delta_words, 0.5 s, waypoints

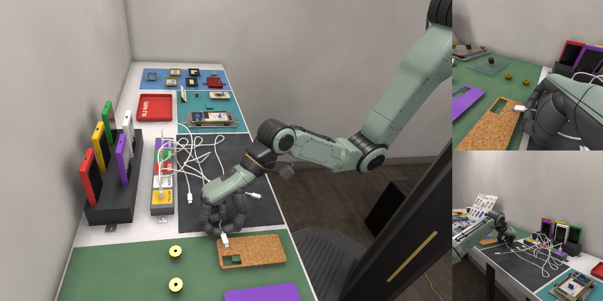R 34 527 358, 3 90 -44, -99 -4 -16, 0, tips 22 46 127, 25 63 130, 8 54 77, -14 51 69. Base. Camera 532, 5 61 79, 100 -9 0

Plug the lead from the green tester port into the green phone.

R left 9 down 2 tipaway 0 open 1t501501500i500499499m500499503r500499502 B500500500
